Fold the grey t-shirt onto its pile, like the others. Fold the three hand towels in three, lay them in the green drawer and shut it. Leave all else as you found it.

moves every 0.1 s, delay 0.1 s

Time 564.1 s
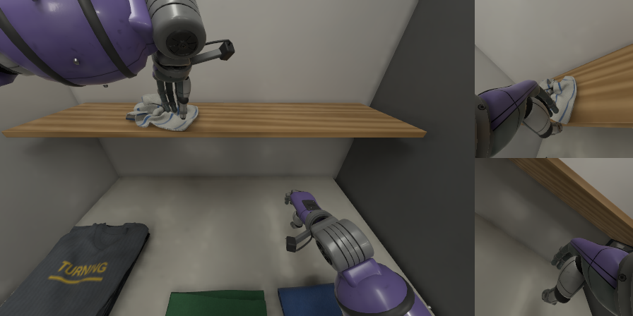C534 R543607327500592539500461592053t515512624i521581625m504581626r487582622e577608228 L464532349487597521550525417019t515470624i521436625m504436625r487435622e415504286 E500534

B477501500
B461503499
B448504499
B442504499
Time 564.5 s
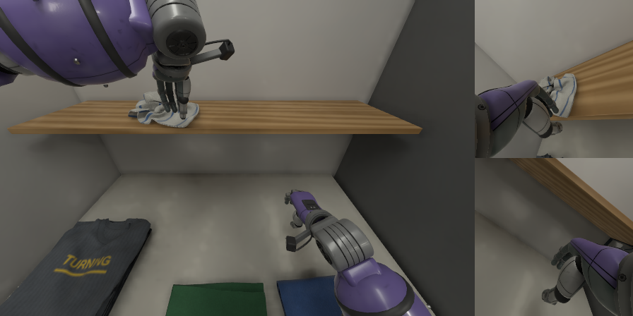C535 R543608326500592538500462592053t515512624i521581625m504581626r487582622e577608227 L463533349487597520550524417019t515470624i521436625m504436625r487435622e414504284 E500534

B443504499
B450503499
B462502499
B478501499
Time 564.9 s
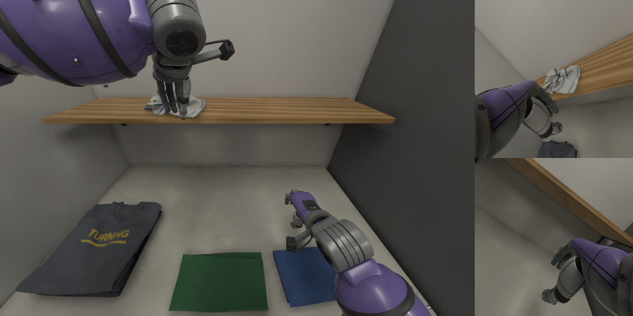C534 R543607327500592539500461592053t515512624i521581625m504581626r487582622e577608229 L464532349487597521550525417019t515470624i521436625m504436625r487435622e415504287 E500534

hold
hold
hold
hold
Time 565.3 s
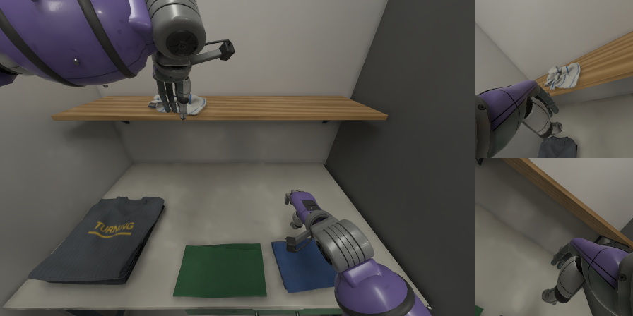C534 R543607327500592539500461592053t515512624i521581625m504581626r487582622e577608228 L464532349487597521550525417019t515470624i521436625m504436625r487435622e415504286 E500534

hold
hold
hold
hold
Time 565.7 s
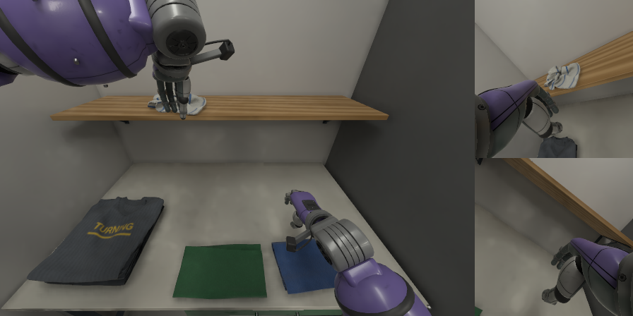C534 R543607327500592539500461592053t515512624i521581625m504581626r487582622e577608229 L464532349487597521550525417019t515470624i521436625m504436625r487435622e415504286 E500534

hold
hold
L501503506504501502500t500503500i500497500m500498500r500497500
L502506514508501505500
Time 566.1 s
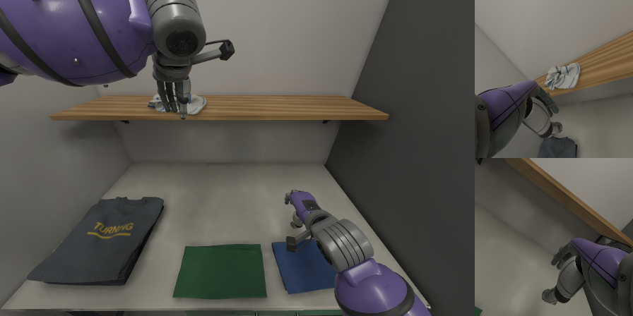C534 R543607327500592539500461592053t515512624i521581625m504581626r487582622e577608228 L464532349487597521550525417019t515470624i521436625m504436625r487435622e415504286 E500534

L502508518510501506500t500507500i500493500m500493500r500493500
L502508518511501506500t500502500i500498500m500498500r500498500
L502508517511502506500t500507500i500494500m500493500r500494500
L502508516511502506500t500502500i500498500m500498500r500498500
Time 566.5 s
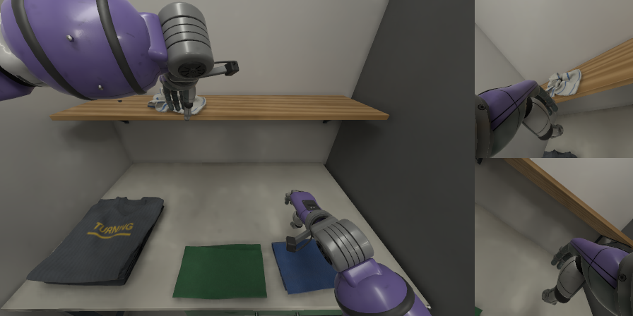C534 R543607327500592539500461592053t515512624i521581625m504581626r487582622e577608228 L464535356480592533547539420030t515476624i521431625m504431625r487430622e416506288 E500534

L501509517511502505500t500508500i500493500m500493500r500493500
L501509517511501505500t500502500i500498500m500499500r500498500
L501509518511501506500t500507500i500493500m500494500r500494500e507505505
L501509518511501506500t500502500i500498500m500498500r500499500
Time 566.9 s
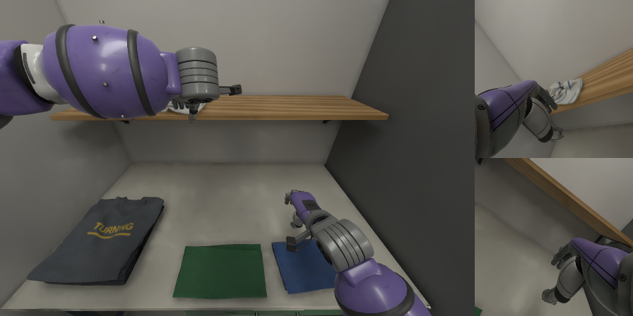C534 R543607327500592539500461592053t515512624i521581625m504581626r487582622e577608228 L464538363474584547541554426040t515481625i521425625m504425625r487425622e418509290 E500534

L501508517511501506500t500507500i500493500m500493500r500493500
L501510517510502506500t501502500i500499500m500498500r500498500
L501509518511502506500t501507500i500494500m500493500r500493500
L500509518511501505500t500510500i500490500m500490500r500490500
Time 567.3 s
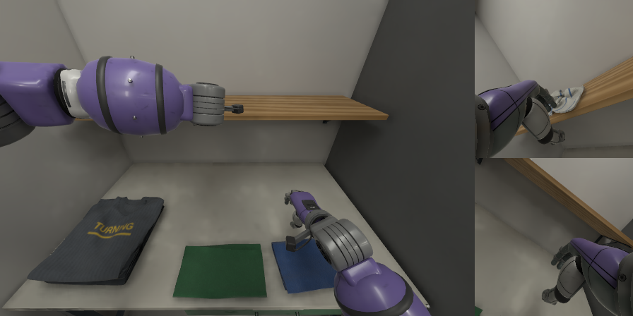C534 R543608327500592538500462592053t515512624i521581625m504581626r487582622e577608229 L465541371468574559535567435051t515486625i521420625m504420625r487420622e421512293 E500534

L499510518508501504500t500510500m500490500
L499509518506502503500i500493500e506507505
L497510518505501503500e506507505
L495509518505501503500e505508505
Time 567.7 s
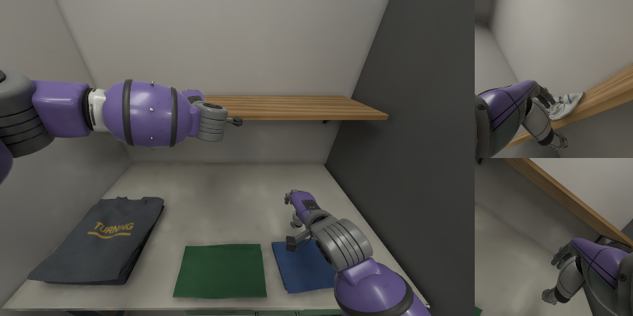C534 R543607327500592539500461592053t515512624i521581625m504581626r487582622e577608229 L464544379465564568529577443070t515496625i521411625m504411625r487410622e424516295 E500534

L495508518505501502500e504509504
L493509518505501502500e503510503
L493509518505502502500e504510503
L493509517505501502500
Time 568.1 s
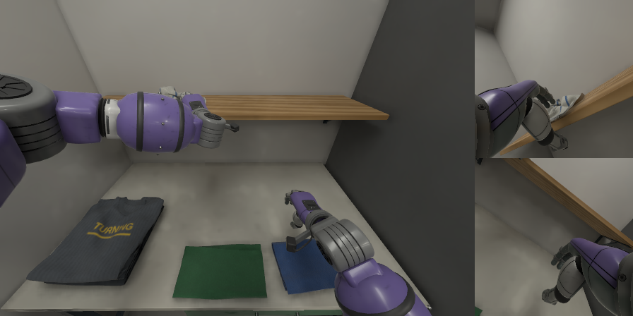C534 R543607327500592539500461592053t515512624i521581625m504581626r487582622e577608228 L462548386464558573526581448071t515496625i521410625m504410625r487410622e426519297 E500534

L496507511503501501500
L499503504
hold
hold
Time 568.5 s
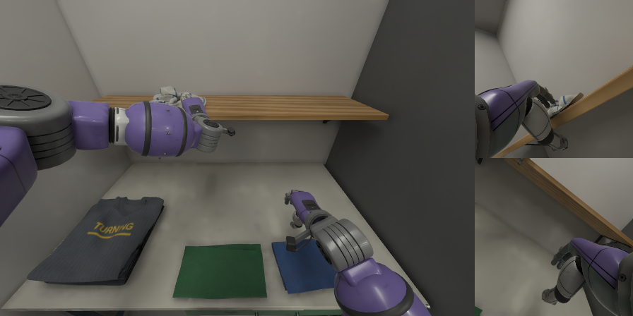C534 R543608327500592539500461592053t515512624i521581625m504581626r487582622e577608228 L460550391464554576523584451071t515496625i521410625m504410625r487410622e427522298 E500534

L499505502
L498511505
L497514506
L497512505
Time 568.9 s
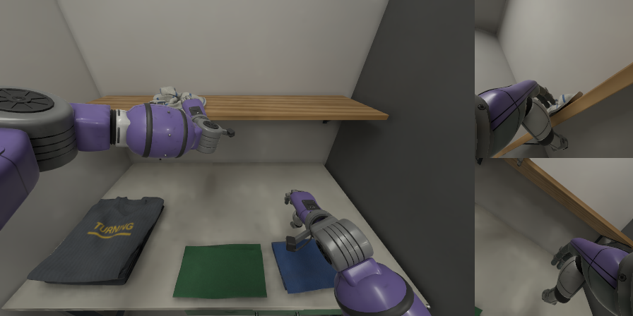C534 R543607327500592539500461592053t515512624i521581625m504581626r487582622e577608229 L460552392464554576524584451071t515496625i521410625m504410625r487410622e427524298 E500534

L498508503
L499503501
hold
hold
L501500498t500498500i500502500m500501500r500504500
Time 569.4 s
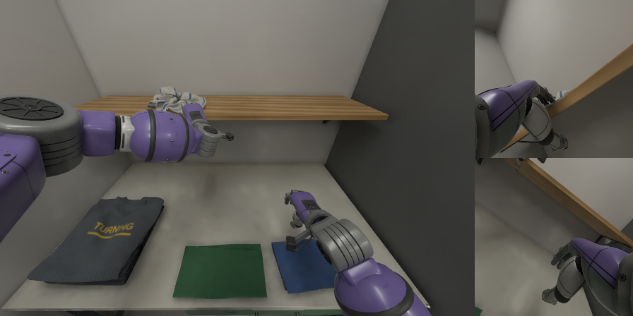C534 R543607327500592539500461592053t515512624i521581625m504581626r487582622e577608229 L459556394464554576523584451071t515496625i521410625m504410625r487410622e428526299 E500534

L501499496t500493500i500505500m500502500r500506500
L502498495t500499500i500501500m501500500r500503500
L502498495t500493500i500505500m500503500r500504500
L503498495t500499500i500503500r500501500
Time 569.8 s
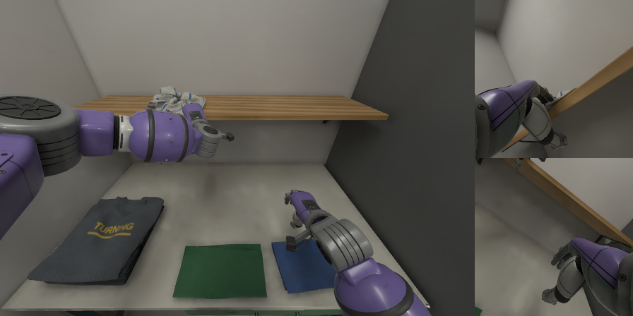C534 R543607327500592539500461592053t515512624i521581625m504581626r487582622e577608229 L460555392464554576523584451066t515493625i521412625m504411625r487414622e427526299 E500534

L502498495t500497500m500501500r500503500
L502498495t500488499i500508500m500504500r500504500
L502498495t500497500i500505500m500505500r500503500e500495500
L502498495i500503500
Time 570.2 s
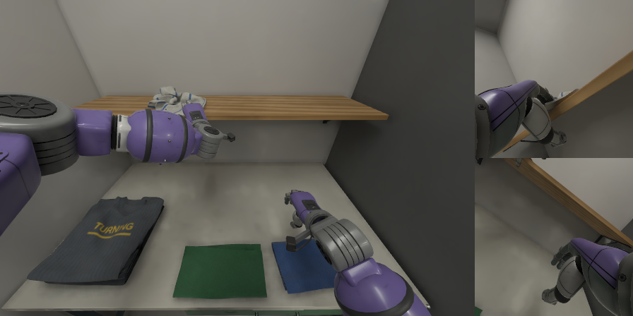C534 R543607327500592539500461592053t515512624i521581625m504581626r487582622e577608228 L460554390464554576523584451054t515485624i521417625m504414625r487418622e427525298 E500534

L502499495t500499500i500503500m500501500r500503500
L502498495t500492499i500505500m500501500r500504500
L502498495t500501500i500501500r500502500
Lt500496500i500504500m500504500r500504500
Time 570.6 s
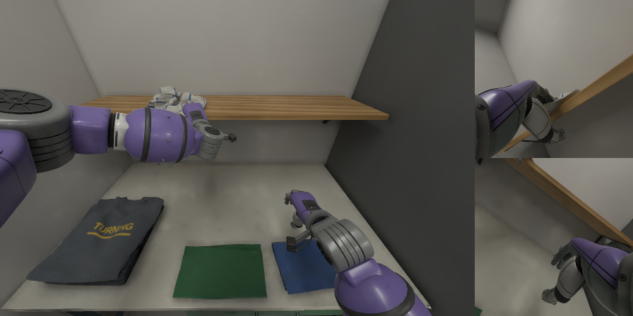C534 R543607327500592539500461592053t515512624i521581625m504581626r487582622e577608228 L461554388464554576523584451048t515482624i521420625m504417625r487421622e426523298 E500534

L501499499t500505500i500501500r500499500
hold
hold
hold
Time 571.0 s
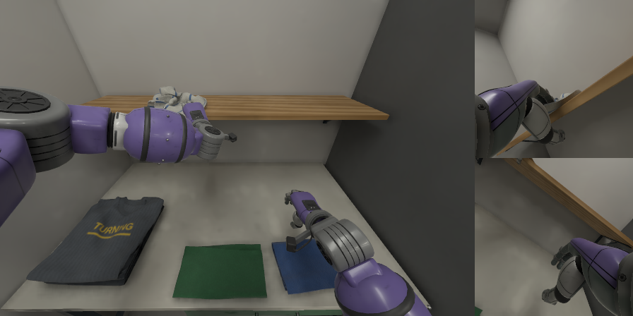C534 R543607327500592539500461592053t515512624i521581625m504581626r487582622e577608228 L462553387464554576524584451050t515486624i521421625m504421625r487421622e426523298 E500534

L500499499t500497500i500502500m500503500r500502500
L500498499t500495500i500503500m500502500r500506500
L500496499t500498500i500502500m500502500r500503500
L500496500t500496500i500505500m500505500r500506500
L500496500t500496500i500505500m500505500
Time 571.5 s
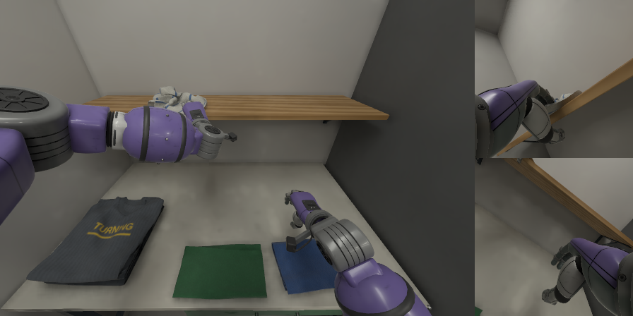C534 R543607327500592539500461592053t515512624i521581625m504581626r487582622e577608228 L462552387464554576523584451044t515483624i521423625m504423625r487425622e426523298 E500534

L500497500i500505500m500505500r500506500
L500497500t500496500i500505500m500505500
L500497500t500497500i500505500m500505500r500505500
L499497500t500497500i500505500m500505500
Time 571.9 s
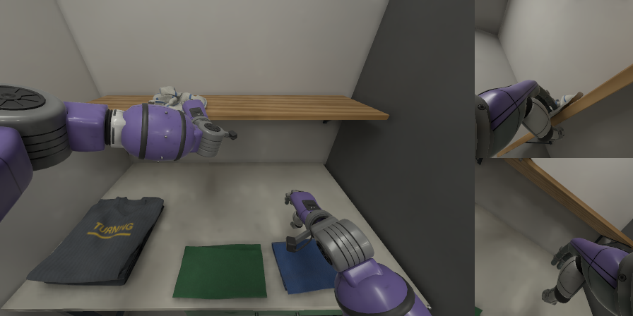C534 R543607327500592539500461592053t515512624i521581625m504581626r487582622e577608228 L462551387464554576523584451035t515479624i521429625m504429625r487430622e426522297 E500534

L499497501t500496500i500505500m500505500r500506500
L499496501t500496500i500505500m500505500
L500496502t500494500i500505500m500505500r500506500
L499496502t500496500i500505500m500505500
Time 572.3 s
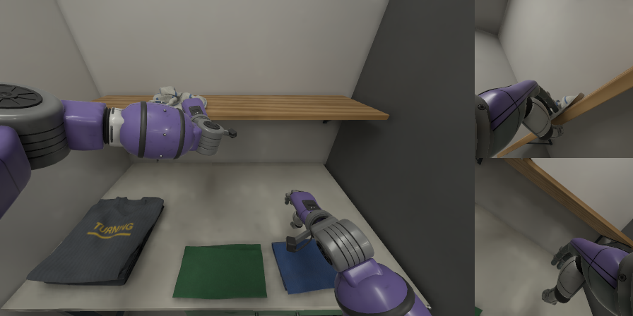C534 R543607327500592539500461592053t515512624i521581625m504581626r487582622e577608228 L461550387464554576523584451025t515475624i521435625m504435625r487436622e426522297 E500534

L499497502t500494500i500505500m500505500r500505499
L499497502i500505500m500505500
L499497502t500496500i500505500m500505500r500505500
L500497501t500496500i500506500m500505500r500505500
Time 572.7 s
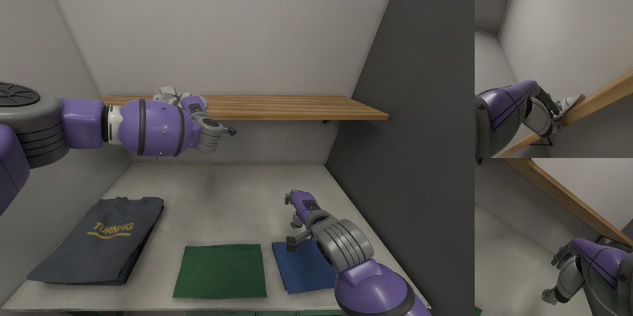C534 R543607327500592539500461592053t515512624i521581625m504581626r487582622e577608228 L461548388464554576524584451012t515469624i521441626m504441625r487441621e425521297 E500534

Lt499496500i500506500m500505500r500505500
Lt499496500i500506500m500506500r500506500
L500500500t500495500i500507499m500506500r500505500
Lt500494500i500507498m500506500r500505500
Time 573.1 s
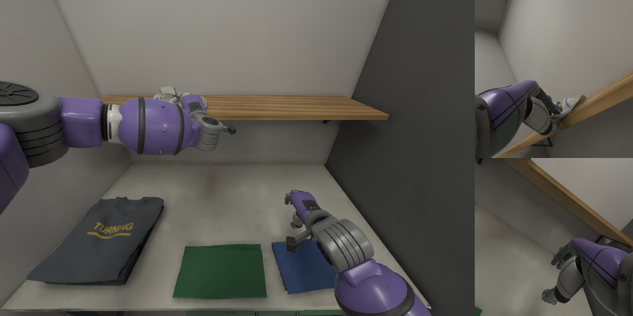C534 R543607327500592539500461592053t515512624i521581625m504581626r487582622e577608228 L461547388464554576523584451004t515465625i521446626m504447626r487447622e425521297 E500534

Lt500493499i499504498m500505499r501504500
Lt500491498i499507498m500503499
Lt502479492i498514494m501506496
Lt503469486i497521491m501509494
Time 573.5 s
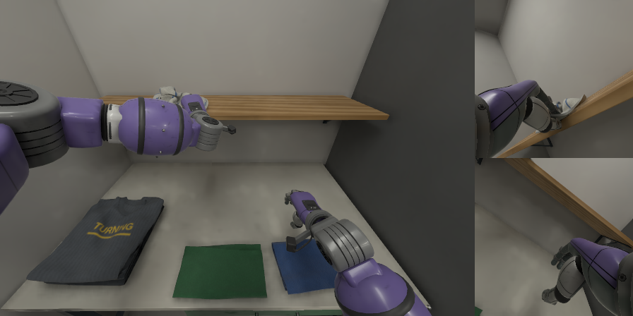C534 R543607327500592539500461592053t515512624i521581625m504581626r487582622e577608228 L461547388464554576523584451001t515465626i522447626m504451626r488453622e425521297 E500534

Lt504465484i497522490m501510494
hold
Lt504466484
hold
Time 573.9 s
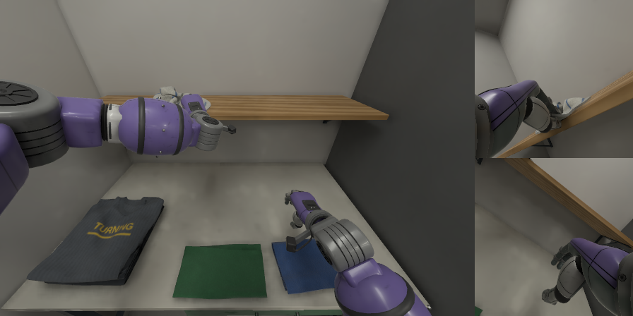C534 R543607327500592539500461592053t515512624i521581625m504581626r487582622e577608229 L461547388464554576524584451000t515464625i522448626m503452625r488453622e425521297 E500534

L499499500
L500489498498501500500e498490497
L501477496497501499500e496483494
L503469494497502499500t504466484e494480492
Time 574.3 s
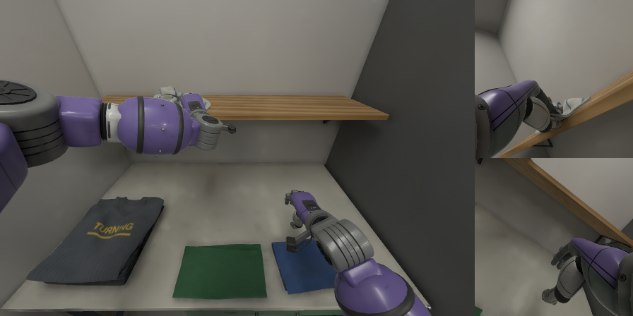C534 R543607327500592538500462592053t515512624i521581625m504581626r487582622e577608228 L461546388464555576523584450000t515463625i521448626m503452625r488453622e425520297 E500534

L503469493497502499500e494482492
L503471494497503498500e493483492
L502469495498504498500e492483491
L503472496497505498500
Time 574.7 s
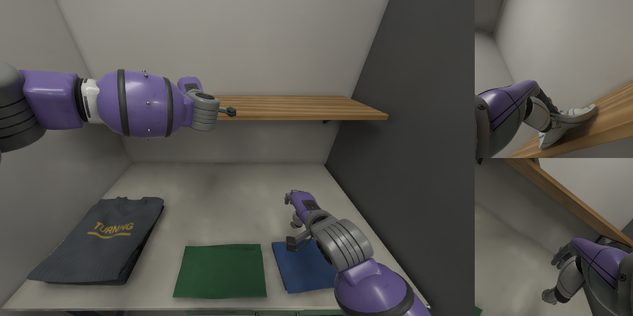C534 R543607327500592539500461592053t515512624i521581625m504581626r487582622e577608228 L462534386468558574523581447000t515463625i521448626m503452625r488453622e423512294 E500534

L503472496498505498500
L502472496498504498500
L502473496498504498500
L502473496497504498500e496486491
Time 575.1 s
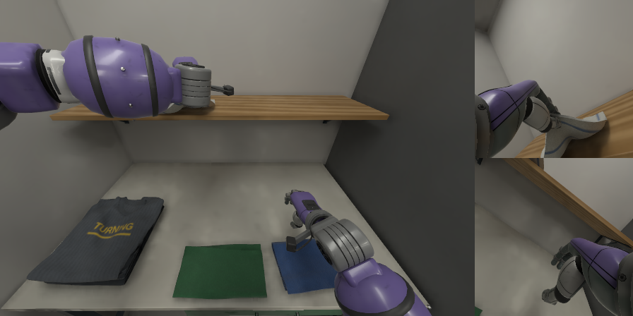C534 R543607327500592539500461592053t515512624i521581625m504581626r487582622e577608228 L464522384474562574522579442000t515463625i521448626m503452625r488453622e419507290 E500534

L503473496497505498500e496486491
L503473495498505498500e497487492
L503475495498505498500e497490493
L503473494499504499500e498488492
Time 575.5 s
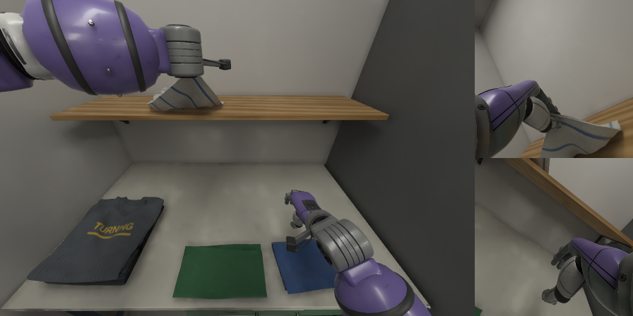C534 R543607327500592538500462592053t515512624i521581625m504581626r487582622e577608228 L465512382481565573520576438000t515463625i521448626m503452625r488453622e418502287 E500534

L504473493499504499500
L504475493498504499500
L503474492499504499500
L504474491499504498500
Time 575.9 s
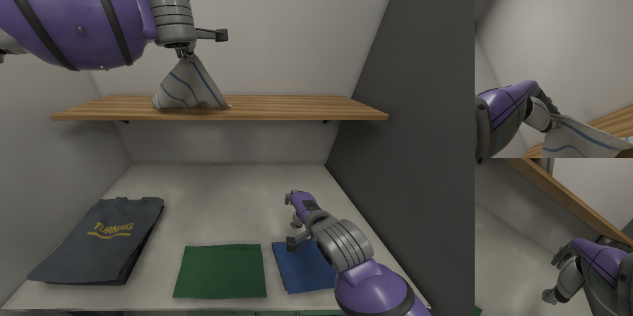C534 R543607327500592539500461592053t515512624i521581625m504581626r487582622e577608228 L467501379486567573518574435000t515463625i521448626m503452625r488453622e417497284 E500534

L504474490499504498500
L505473489499504499500
L505474489499504499500e501488492
L505474489499504499500e502487491
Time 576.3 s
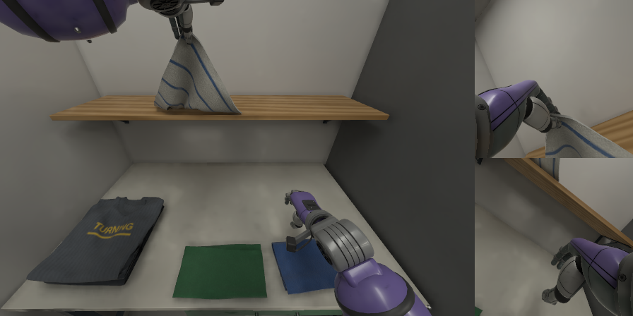C534 R543607327500592539500461592053t515512624i521581625m504581626r487582622e577608228 L469490375491568573516573433000t515463625i521448626m503452625r488453622e416494281 E500534

L504477489499503499500
L503484492
L501497498499501500500
hold
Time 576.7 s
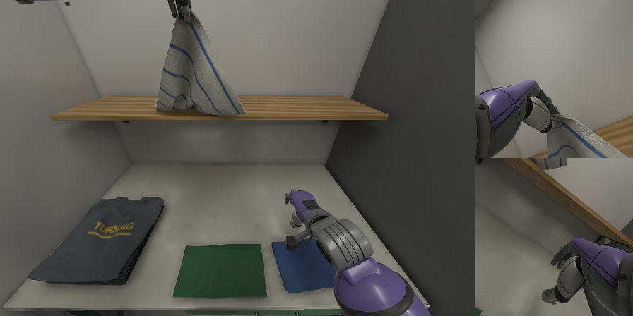C534 R543608327500592539500461592053t515512624i521581625m504581626r487582622e577608229 L470481372495569572514572432000t515463625i521448626m503452625r488453622e417490278 E500534

hold
hold
hold
hold
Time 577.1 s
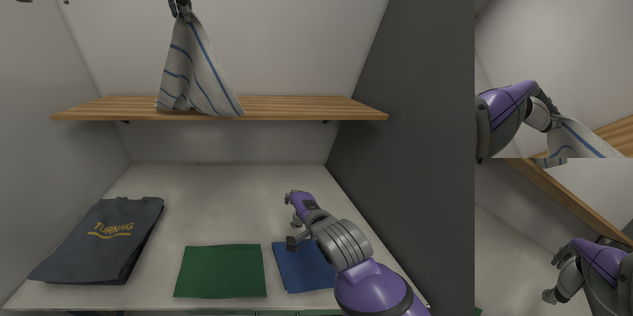C534 R543607327500592539500461592053t515512624i521581625m504581626r487582622e577608229 L470481372496569572513572432000t515463625i521448626m503452625r488453622e417490278 E500534

hold
hold
hold
hold
